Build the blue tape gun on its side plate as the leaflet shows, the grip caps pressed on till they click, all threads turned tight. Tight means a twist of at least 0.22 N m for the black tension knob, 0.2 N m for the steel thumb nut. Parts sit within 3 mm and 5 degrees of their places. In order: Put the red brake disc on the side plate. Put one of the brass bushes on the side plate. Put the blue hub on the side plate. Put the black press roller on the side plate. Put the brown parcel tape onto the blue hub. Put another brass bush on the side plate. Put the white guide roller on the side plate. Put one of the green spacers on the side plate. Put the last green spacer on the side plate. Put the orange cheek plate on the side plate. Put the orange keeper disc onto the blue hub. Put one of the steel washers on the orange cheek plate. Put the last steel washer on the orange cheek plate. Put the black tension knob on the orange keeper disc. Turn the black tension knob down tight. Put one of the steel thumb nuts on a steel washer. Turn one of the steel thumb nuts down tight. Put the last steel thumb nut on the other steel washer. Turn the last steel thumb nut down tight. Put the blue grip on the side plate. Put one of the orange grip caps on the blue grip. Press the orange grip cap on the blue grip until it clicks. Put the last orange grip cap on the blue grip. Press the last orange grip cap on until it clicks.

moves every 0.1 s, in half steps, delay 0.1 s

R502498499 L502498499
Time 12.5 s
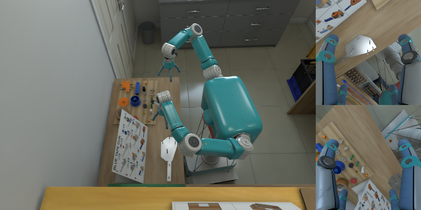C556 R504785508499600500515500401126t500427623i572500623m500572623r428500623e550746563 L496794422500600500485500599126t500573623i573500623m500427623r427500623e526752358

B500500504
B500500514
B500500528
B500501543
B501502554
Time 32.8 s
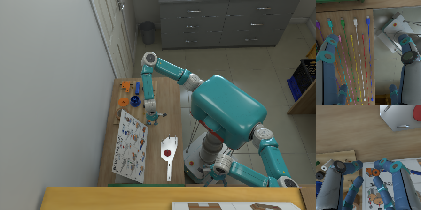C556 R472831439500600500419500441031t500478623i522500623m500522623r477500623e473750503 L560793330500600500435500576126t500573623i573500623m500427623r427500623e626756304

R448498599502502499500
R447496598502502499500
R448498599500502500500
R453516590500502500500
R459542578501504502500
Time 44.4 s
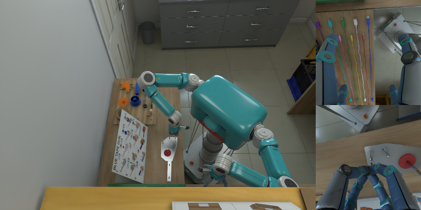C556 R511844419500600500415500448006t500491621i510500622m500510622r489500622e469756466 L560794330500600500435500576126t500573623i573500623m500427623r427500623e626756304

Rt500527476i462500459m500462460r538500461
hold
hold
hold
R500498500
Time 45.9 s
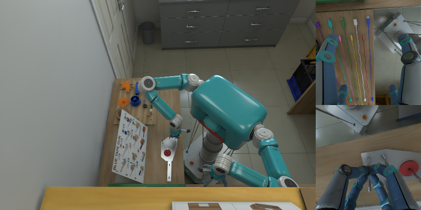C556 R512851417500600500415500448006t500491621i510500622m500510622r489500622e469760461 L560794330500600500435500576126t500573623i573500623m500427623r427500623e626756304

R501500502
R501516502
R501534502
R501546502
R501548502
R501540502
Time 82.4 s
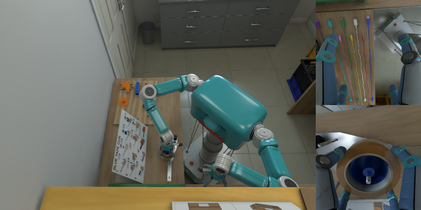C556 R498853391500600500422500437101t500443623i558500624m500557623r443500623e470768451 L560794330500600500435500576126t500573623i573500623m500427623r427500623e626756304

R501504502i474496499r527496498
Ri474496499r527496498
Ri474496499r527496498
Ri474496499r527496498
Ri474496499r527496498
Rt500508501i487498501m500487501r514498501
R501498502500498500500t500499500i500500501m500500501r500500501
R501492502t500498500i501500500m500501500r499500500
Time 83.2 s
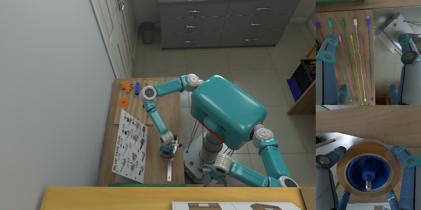C556 R498855391500600500422500438101t500442623i558500624m500557623r443500623e470769450 L560794330500600500435500576126t500573623i573500623m500427623r427500623e626756304

R501480502t500498500i502500500m500502500r498500500
R502472499501502502500t500497500i503500500m500503500r497500500
R502470499t500493500i507500500m500507500r492500500
R501478502i506500500r493500500
Ri503500500
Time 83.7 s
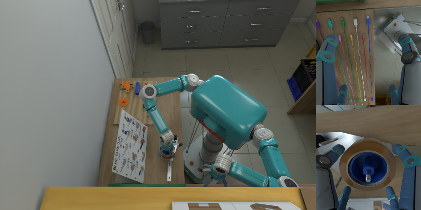C556 R498851391500600500422500437111t500437623i563500624m500562624r438500624e471767451 L560793330500600500435500576126t500573623i573500623m500427623r427500623e626756304

Rt500499500
hold
hold
R503474501t500511500i493500500m500492500r508500500
R501450502t500513500i489500500m500489500r511500500
R494430514m500489500r511500500e501456529
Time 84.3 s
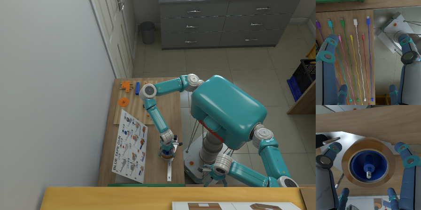C556 R498848392500600500422500438116t500435624i565500624m500565624r435500623e471765452 L560794330500600500435500576126t500573623i573500623m500427623r427500623e626756304

R486426534500498500500t500506500i490500500m500489500r511500500
R476438562t500504500i490500500m500489500r511500500
R467460587t500503500i490500500m500489500r511500500
R461482602t500505500i490500500m500489500r511500500
R460500605500498500500t500507500i489500500m500490500r510500500
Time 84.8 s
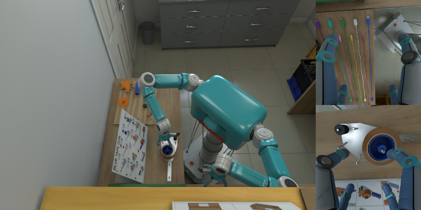C556 R492832404500600500422500437086t500448624i549500624m500548623r452500623e469756468 L560794330500600500435500576126t500573623i573500623m500427623r427500623e626756304

R460508605t500508500i496500500m500495500r505500500e499504614
R460510605t500508500i495500500m500496500r504500500e508504613
R459510603502498499500t500502499i497500499e516508612
R459510603t500503499i489500498m500490498r510500498e524512610
R457510604500498500500t500503500i498500500m500499500r501500500e533514611
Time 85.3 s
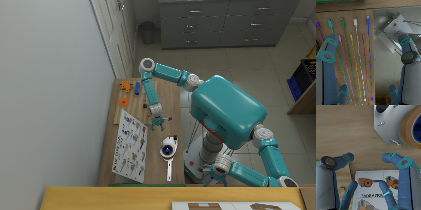C556 R481835432500600500423500436067t500458623i540500624m500539624r461500624e469757499 L560793330500600500435500576126t500573623i573500623m500427623r427500623e626756304

R459510603t500506500i494500499m500493499r507500499
R461510602t500503500i503500500m500504500r497500500
R459510603502498499500m500503500r497500500
R459510603
R459510603
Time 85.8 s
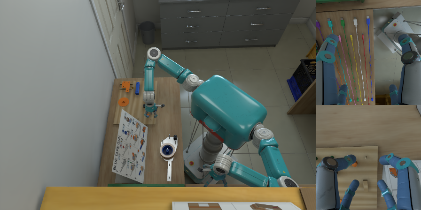C556 R469838460500600500424500435060t500462623i536500623m500536623r464500623e481761527 L560793330500600500435500576126t500573623i573500623m500427623r427500623e626756304

R457510604
R458510601500498500500
R458510601e553510545
R457510604
R457510604501498502500
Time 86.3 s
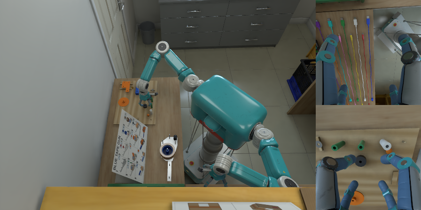C556 R457842488501600500425500434062t500462623i537500623m500537623r462500623e496763543 L560794330500600500435500576126t500573623i573500623m500427623r427500623e626756304

R457510604
R458510601500498500500
R458510601500498500500
R461510597e508506507
R464512591501498502500
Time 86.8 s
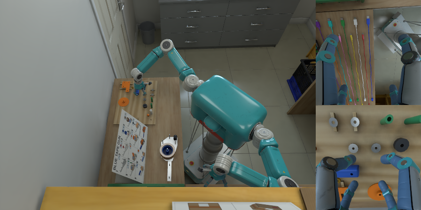C556 R445845516500600500426500433062t500462623i537500623m500537623r462500623e504764548 L560793330500600500435500576126t500573623i573500623m500427623r427500623e626756304

R468518578
R475524560
R483528541500498500500
R492528524
R498516510
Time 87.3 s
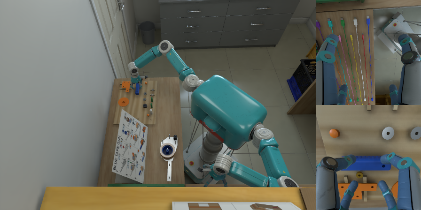C556 R438851535500600500427500432062t500462623i537500623m500537623r462500623e501765547 L560794330500600500435500576126t500573623i573500623m500427623r427500623e626756304

R499504503
hold
hold
R500504500
R500512500500502500500
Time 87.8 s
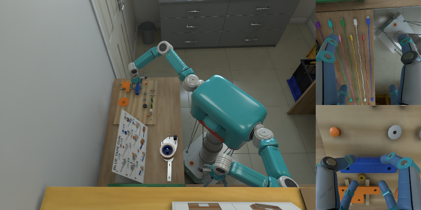C556 R437853536500600500427500432062t500462623i537500623m500537623r462500623e500765546 L560793330500600500435500576126t500573623i573500623m500427623r427500623e626756304

R498518501
R501522502
R501520502
R500516500
R500508500
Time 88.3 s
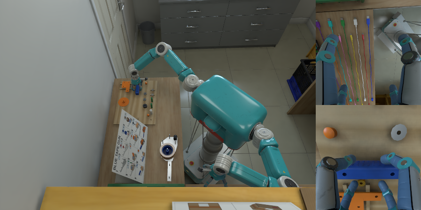C556 R437859536500600500426500432062t500462623i537500623m500537623r462500623e497765544 L560793330500600500435500576126t500573623i573500623m500427623r427500623e626756304

hold
hold
Rt500504500i497500500m500496500r504500500
Ri496500500m500495500r505500500
Rt500505500
Rt500504500i496500500m500495500r505500500
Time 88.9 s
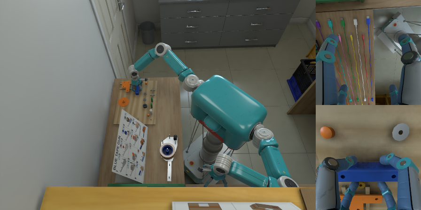C556 R437860536500600500426500432055t500465623i535500623m500534623r465500623e496765543 L560793330500600500435500576126t500573623i573500623m500427623r427500623e626756304

Rt500504500i496500500m500495500r504500500
Rt500504500i496500500r504500500
Rt500504500i496500500m500496500r504500500
Rt500504500i496500500m500496500r504500500
Rt500504500m500496500r504500500
Rt500502500i496500500m500495500r505500500
Rt500501500i499500500m500498500r501500500
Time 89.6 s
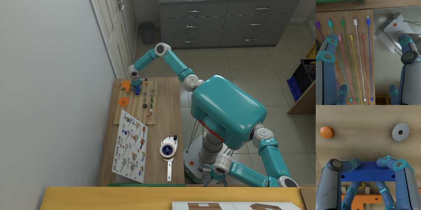C556 R437860536500600500426500432041t500472623i529500623m500527623r472500623e496765543 L560793330500600500435500576126t500573623i573500623m500427623r427500623e626756304

Rt500507497i491500497m500490496r510500496
Rt500513495i482500493m500482492r518500492
Rt500516493i477500490m500477489r523500489
Ri479500491m500479490r521500491
R503498501500498500500
hold
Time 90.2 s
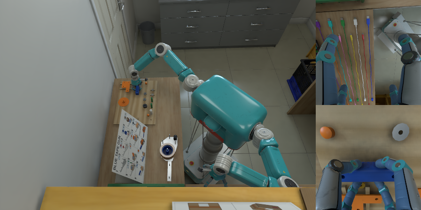C556 R437860536500600500427500432037t500475622i526500622m500525622r475500622e496765543 L560793330500600500435500576126t500573623i573500623m500427623r427500623e626756304

hold
R499496498500502500500
R499492485
R499488469e497492495
R499488451
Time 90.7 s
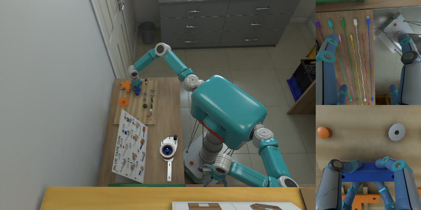C556 R437859533500600500426500432037t500475622i526500622m500525622r475500622e496765543 L560793330500600500435500576126t500573623i573500623m500427623r427500623e626756304

R501494441
R497496438
R499500446
R499504460
R501506472
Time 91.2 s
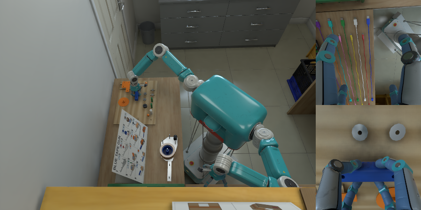C556 R436859519500600500426500432037t500475622i526500622m500525622r475500622e492764541 L560793330500600500435500576126t500573623i573500623m500427623r427500623e626756304

R502504487
R501500497
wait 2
Rt500511496i484500494m500484494r515500494
R501496502500498500500t500504499i494500499m500495499r505500499
R500484500t500499500i501500500m500501500r499500500
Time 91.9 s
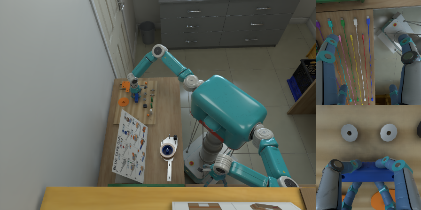C556 R436860516500600500426500432037t500474622i526500622m500525622r475500622e491765539 L560793330500600500435500576126t500573623i573500623m500427623r427500623e626756304

R500474500501500502500t500498500i502500500m500502500r498500500
R503470501501502502500t500497500i503500500m500503500r497500500
R503472501t500496500i504500500m500504500r496500500
Rt500493500i507500500m500508500r492500500
R500494500t500494500
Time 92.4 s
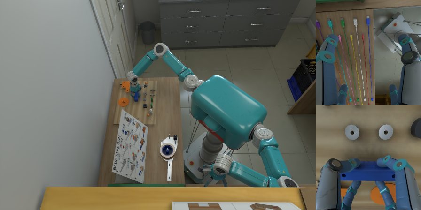C556 R436855516500600500426500432045t500470623i530500623m500529623r471500623e493764541 L560793330500600500435500576126t500573623i573500623m500427623r427500623e626756304

hold
hold
R497484515500490500500t500504500i496500500m500496500r504500500
R493472533499478498500
R486476555498470501500t500504500
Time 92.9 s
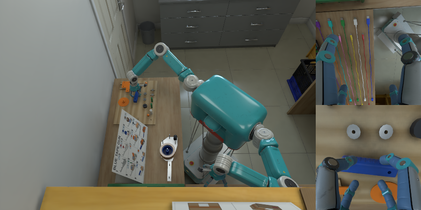C556 R436853517500600500428500430056t500465623i535500623m500535623r465500623e494764542 L560794330500600500435500576126t500573623i573500623m500427623r427500623e626756304

R480488574498466501500t500504500i496500500m500496500r504500500
R478498584500464500500t500504500i496500500m500496500r504500500
R478504579500462500500t500504500i496500500m500496500
R482520566500464500500t500501500i498500500
R488536549500468500500t500506498i491500497m500490497r509500497
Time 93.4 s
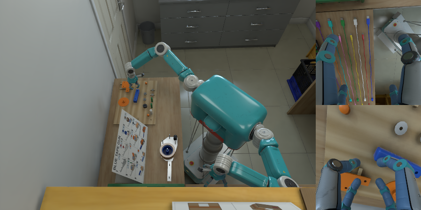C556 R431851536500600499454500411043t500472623i529500623m500528623r471500623e495764542 L560793330500600500435500576126t500573623i573500623m500427623r427500623e626756304

R493542529502474499500t500502500i497500500m500497500r502500500
R497536511501482502500t500507498i490500497m500490497r510500497
R501520502501492502500t500498502i503500502m500504502r497500502
Rt500497501
Rm500506502r495500502
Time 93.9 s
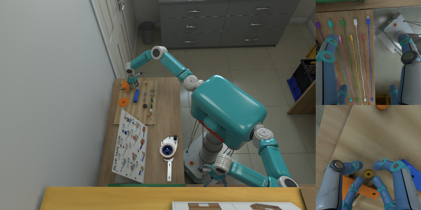C556 R429860543500600500472500404029t500478622i521500621m500520621r478500621e489766538 L560793330500600500435500576126t500573623i573500623m500427623r427500623e626756304

hold
R500498500
R500500500
R500504500
R500508500
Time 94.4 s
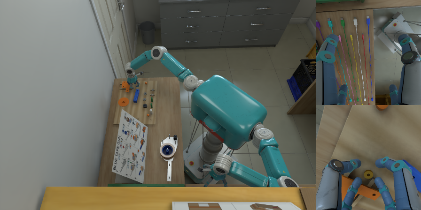C556 R429861543500600500472500404039t500473623i526500623m500526623r474500623e489766538 L560793330500600500435500576126t500573623i573500623m500427623r427500623e626756304

R501510502
R501510502
R500508500
hold
hold
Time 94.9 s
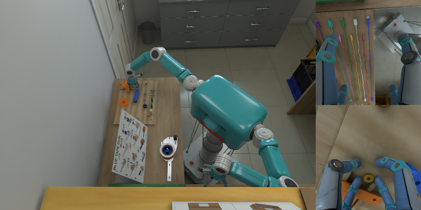C556 R429864543500600500472500404039t500473623i526500623m500526623r474500623e487767537 L560793330500600500435500576126t500573623i573500623m500427623r427500623e626756304

R503498501
Rm500501500
Rt500504500i495500500m500496500r504500500
Rt500505500m500495500r505500500
Ri495500500
Ri498500500
